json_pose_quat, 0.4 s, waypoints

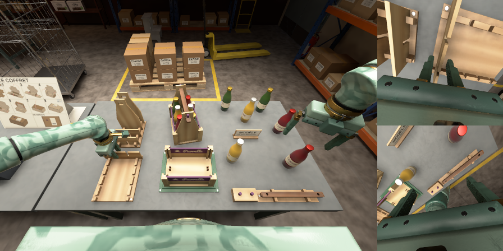R 360 -377 309, -1 0 -100, -48 -88 0, 110. L 431 345 69, 0 0 -100, -100 -1 0, 28. Base. Head 0 52. Camera 107 0 692, 62 0 -78, 0 -100 0
{"right": {"position": [0.360, -0.377, 0.309], "rotation": [0.001, -0.969, 0.246, 0.003], "gripper": 0.110}, "left": {"position": [0.431, 0.345, 0.069], "rotation": [0.001, 0.710, -0.704, 0.003], "gripper": 0.028}, "base": [0.000, 0.000, 0.000], "head": [0.000, 0.900]}

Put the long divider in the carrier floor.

{"left": {"position": [0.432, 0.344, 0.066], "rotation": [-0.006, 0.707, -0.707, 0.004], "gripper": 0.000}}
